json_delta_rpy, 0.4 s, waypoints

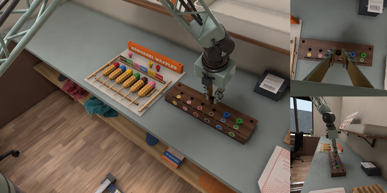R 902 -346 900, 27 0 -96, -2 -100 -1, 23. Camera 252 -576 1622, 48 47 -74, 65 -76 -7

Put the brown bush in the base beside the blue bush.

{"arm": {"position": {"x": -2.6, "y": -19.4, "z": -24.0}, "rotation": {"roll": -0.7, "pitch": -0.2, "yaw": -1.0}, "grip": 0.00}}
